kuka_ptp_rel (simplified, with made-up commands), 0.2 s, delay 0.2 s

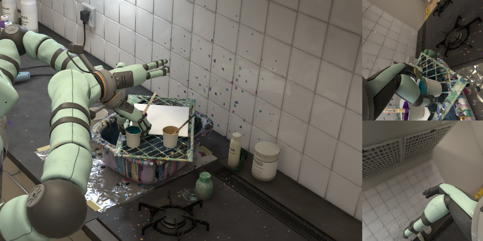R joints 130 62 -69 119 -144 67 -41, 423 54 506, 32 93 -19, 95 -29 15, 81, tips 13 -10 103, 18 89 104, 3 90 105. L joints -37 115 50 127 92 -65 53, 429 342 153, 9 27 -96, -96 29 0, 41, tips 13 -12 104, 18 -66 105, 3 -66 105. Torso joints 250. Camera 323 -1098 1052, 14 85 -51, 99 -13 6

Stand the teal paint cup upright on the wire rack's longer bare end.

L: GRIP(43.3)
L: SET_thumb({thumb_x -0.5, thumb_y 8.6, thumb_z 1.2})
L: SET_index({index_x -0.3, index_y -7.7, index_z 1.4})
L: SET_middle({middle_x -0.1, middle_y -7.7, middle_z 0.6})
